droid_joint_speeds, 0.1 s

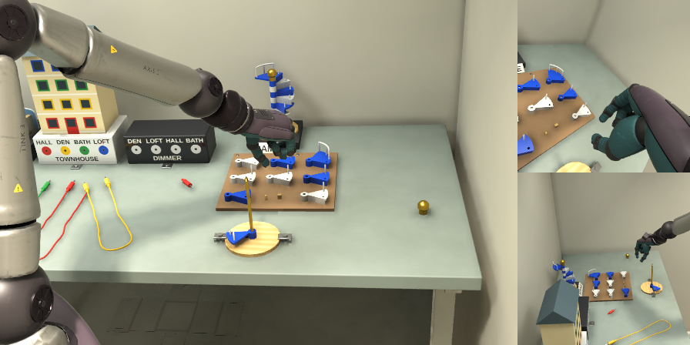R joints -37 21 -26 105 -21 12 54, 601 121 952, 18 15 -97, 95 -27 14, 10, tips 15 29 124, 15 65 125, 6 43 74, -10 40 66, -22 39 59. Torso joints 589. Base. Camera -50 -759 1549, 50 71 -50, 79 -61 -8

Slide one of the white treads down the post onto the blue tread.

[1.41, 0.11, 1.43, -0.15, 0.72, -0.19, -1.53, 0.89, 0.000, 0.000, 0.000, 0.000, 0.000, 0.000, 0.000, 0.000, 0.000, 0.000, 0.000, 0.000, 0.000, 0.000, 0.000, -0.004, 0.000, 0.000, 0.00]
